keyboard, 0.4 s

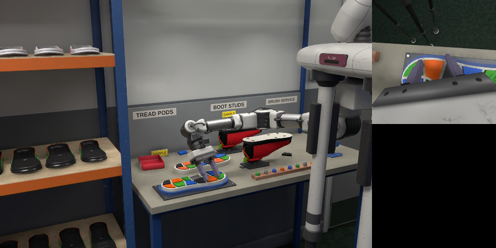R 98 544 1329, 40 79 -46, -75 0 -66, 56. Base. Camera 597, 0 23 97, 100 2 0

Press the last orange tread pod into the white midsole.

> a3 r7 w10
